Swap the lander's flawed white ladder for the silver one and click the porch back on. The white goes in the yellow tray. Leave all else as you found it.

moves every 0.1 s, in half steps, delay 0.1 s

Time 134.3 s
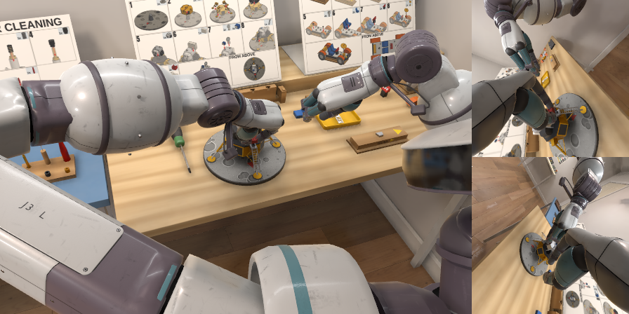C544 R552643428478586545405490472009t522537653i523580655m509554593e670666380 L516653419490590543408509461000t521456653i524426654m509445578e407576323

L500504500
hold
hold
hold
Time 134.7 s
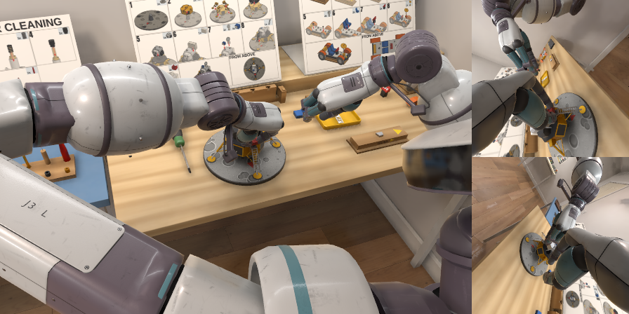C544 R552643427478586545405490472009t522537653i523580655m509554593e670666380 L516655419491590543408509462000t521456653i524426654m509445578e408576323

hold
L500502500
L500504500
L500506500
Lt504480493
hold
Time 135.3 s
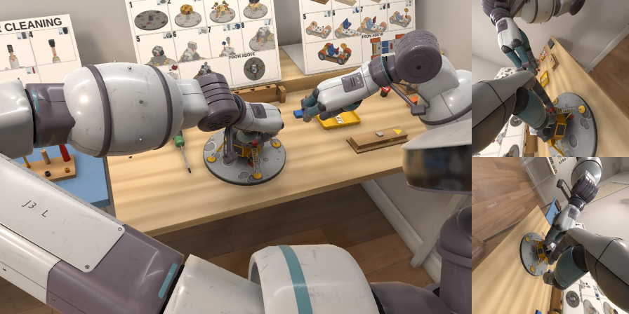C544 R552643427478586545405490472009t522537653i523580655m509554593e670666380 L516655419491590543408509462000t521456653i524426654m509445578e407577323

hold
L502502499
L501502502
L500504503
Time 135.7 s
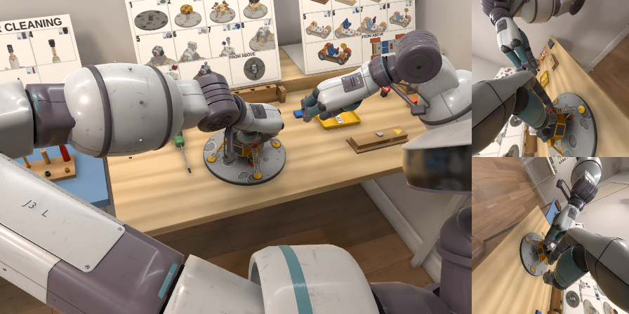C544 R552643427478586545405490472009t522537653i523580655m509554593e670666380 L516656419491590543408509462000t521456653i524426654m509445578e407577323

L497502502
L496502498
L498502497
L500504497
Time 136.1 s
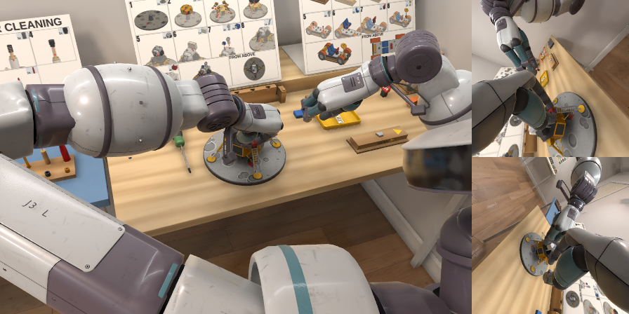C544 R552643427478586545405490472009t522537653i523580655m509554593e670666380 L516656419491590543408509462000t521456653i524426654m509445578e407577323

L502506499
hold
hold
L500502500
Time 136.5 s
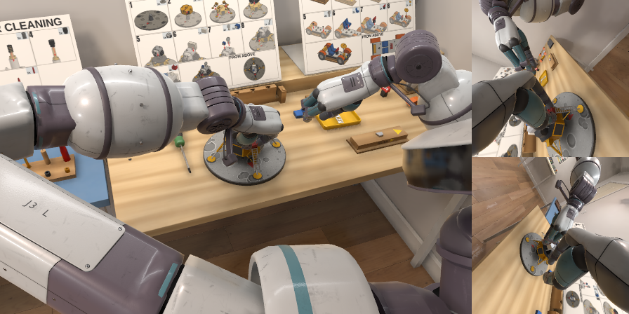C544 R552643428478586545405490472009t522537653i523580655m509554593e670666380 L516657419491590543408509462000t521456653i524426654m509445578e407577324

L500504500
hold
hold
hold
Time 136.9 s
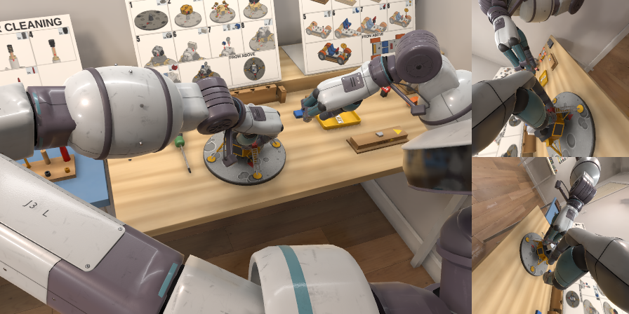C544 R552643427478586546405490472009t522537653i523580655m509554593e670666380 L516657419491590543408509462000t521456653i524426654m509445578e407577324

L500498500
L500496500
hold
L500496500
hold
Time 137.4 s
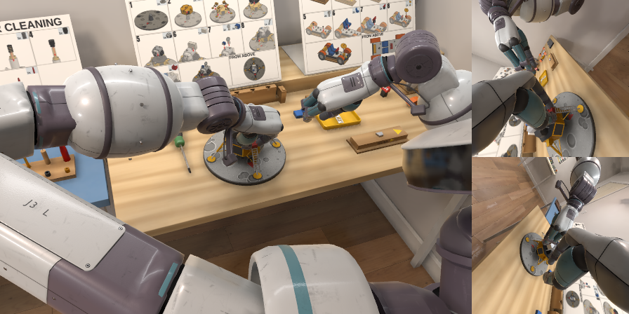C544 R552643428478586545405490472009t522537653i523580655m509554593e670666380 L516657419491590543408509462000t521456653i524426654m509445578e407577324

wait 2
L500498500
Lt502485495i502515495
Lt501495499i501505499
Lt500501500i500499500
L500500500
Li500499500
Lt500500499
Lt500502500i499497500
Lt500503500
hold
Lt500503500m500501505
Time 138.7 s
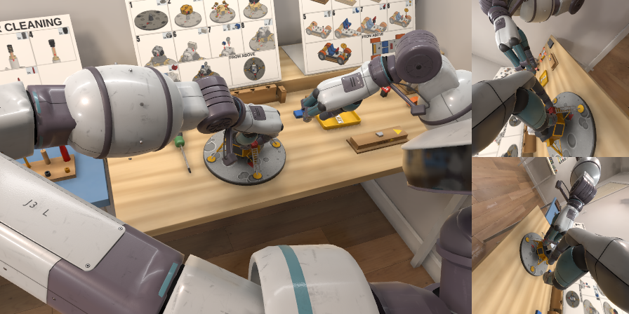C544 R552643427478586545405490472009t522537653i523580655m509554593e670666380 L516657420491590543408509462006t521460653i523422655m509445578e408577324

L502498499t500503500i500499500
L500490497t500505500i500497500m500501510
L499480493
L489466483m500499505
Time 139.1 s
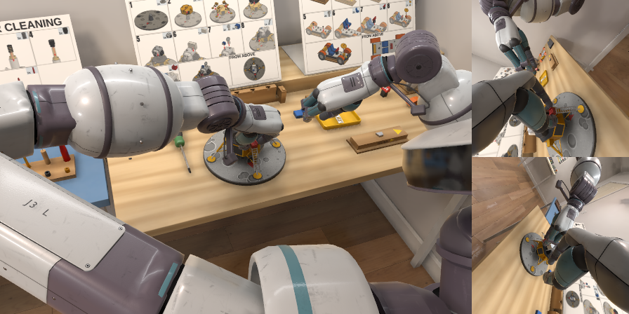C544 R552643428478586545405490472009t522537653i523580655m509554593e670666380 L516656419491590543408509462011t521464653i523420655m509446584e408577323

L476456473i499498500m500500503
L458446460t500504500i499495500m500500503
L446440448498500501500t500506500i499494500m500500503e462542407
L437440443
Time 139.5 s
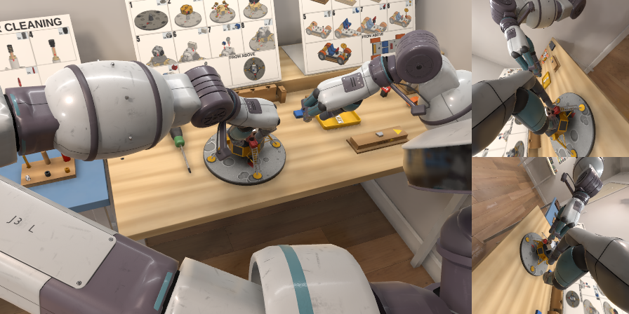C544 R552643428478586545405490472009t522537653i523580655m509554593e670666380 L513649416491590544408509462014t521466653i523417655m509446590e404577314

L436444441
L443452451m500500501
L457462462
L477480480
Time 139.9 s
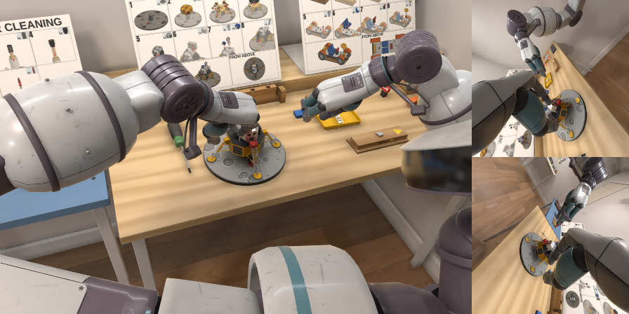C544 R552643427478586545405490472009t522537653i523580655m509554593e670666381 L499637403491589544408509462023t521472653i522412655m509446593e397592294

L492492493
hold
hold
L500500500500500500500
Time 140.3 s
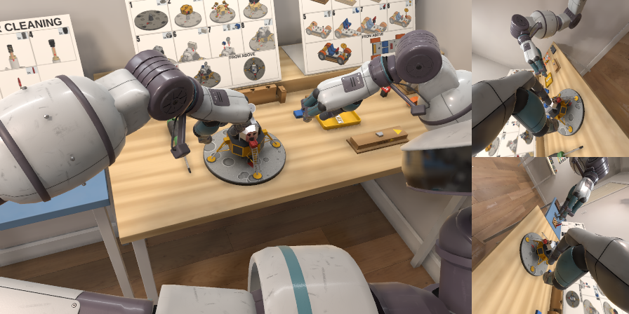C544 R552643428478586545405490472009t522537653i523580655m509554593e670666381 L496634401490590543408509461023t521472653i522412655m509446593e396595291

hold
hold
hold
hold
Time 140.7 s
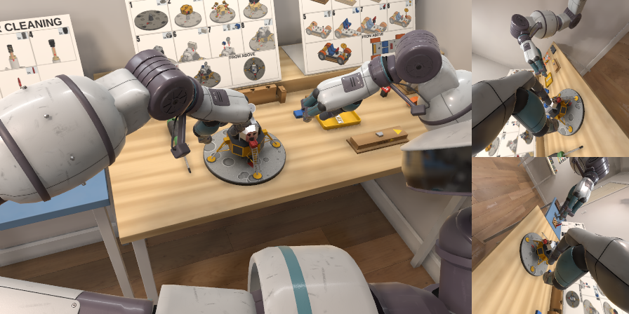C544 R552643427478586545405490472009t522537653i523580655m509554593e670666381 L496634400490590543408509461023t521472653i522412655m509446593e396595291

hold
hold
hold
hold
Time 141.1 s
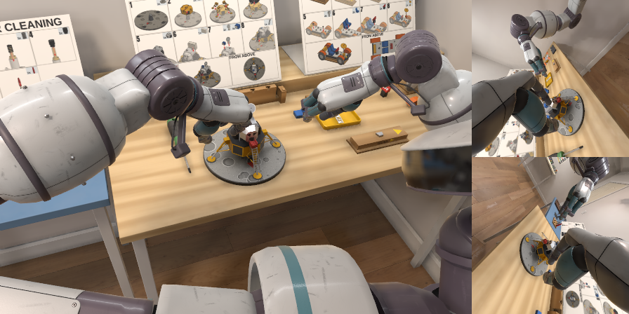C544 R552643427478586545405490472009t522537653i523580655m509554593e670666381 L496634400490590543408509461023t521472653i522412655m509446593e396595291

hold
hold
hold
hold
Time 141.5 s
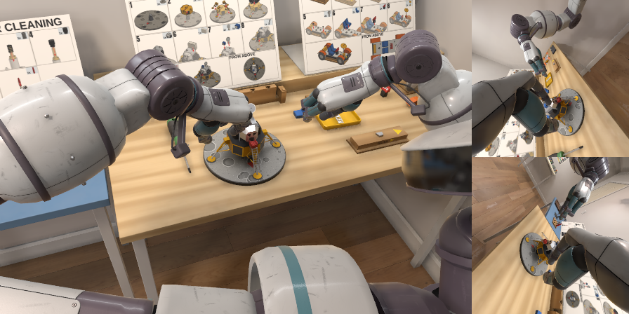C544 R552643427478586545405490472009t522537653i523580655m509554593e670666381 L496634400490590543408509461023t521472653i522412655m509446593e396595291

done
